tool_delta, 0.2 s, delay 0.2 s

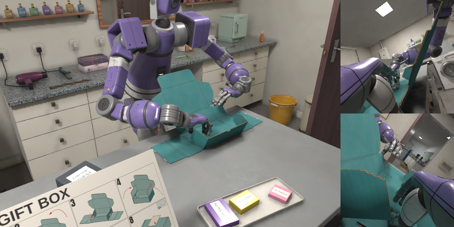R 115 605 1029, 29 94 19, 78 -35 52, 24, tips 15 29 123, 21 67 125, 4 68 125, -13 68 122. L 215 570 1233, -60 69 -41, 34 68 65, 96, tips 15 13 123, 21 -106 124, 4 -106 126, -13 -107 122. Base. Camera 1467, -1 44 90, 100 3 0

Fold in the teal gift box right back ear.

R501493511500501500530t497470502i500500500m500500500r500500500 L451468498500503503500t500499500i500500500m500500500 B500500500
